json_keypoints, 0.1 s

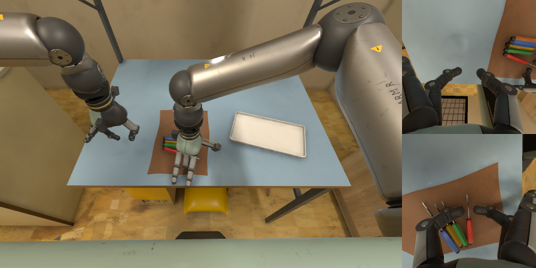R 424 30 5, -3 0 -100, -95 30 3, 14, tips 0 -17 129, 23 101 131, 0 15 131, -23 102 129. L 450 242 101, 0 -1 -100, -4 -100 1, 28, tips 0 24 145, 23 -103 129, 0 -22 147, -23 -103 129. Base. Camera 127 1 577, 57 -1 -82, -1 -100 0
{"right": {"points": [428.0, 29.8, 124.8, 440.6, 25.2, 4.4, 408.0, 35.5, 5.4], "thumb": [0.0, -16.8, 129.2], "index": [23.0, 100.7, 131.0], "middle": [0.0, 15.1, 131.0], "ring": [-23.0, 102.4, 129.4]}, "left": {"points": [450.8, 243.5, 220.6, 449.3, 218.2, 100.9, 451.4, 266.0, 100.3], "thumb": [0.0, 23.9, 144.8], "index": [23.0, -102.9, 128.9], "middle": [0.0, -21.6, 146.6], "ring": [-23.0, -102.9, 128.9]}, "base": [0.0, 0.0, 0.000]}

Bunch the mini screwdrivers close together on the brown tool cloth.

{"right": {"points": [427.9, 29.7, 124.8, 436.9, 26.3, 4.5, 411.4, 34.3, 5.3], "thumb": [0.0, -12.3, 129.2], "index": [23.0, 102.7, 128.9], "middle": [0.0, 10.1, 131.0], "ring": [-23.0, 101.8, 129.7]}, "left": {"points": [450.8, 243.7, 220.6, 449.2, 217.9, 101.0, 451.4, 266.3, 100.3], "thumb": [0.0, 24.1, 145.0], "index": [23.0, -103.1, 129.2], "middle": [0.0, -22.0, 145.8], "ring": [-23.0, -103.1, 129.2]}, "base": [0.0, 0.1, 0.000]}
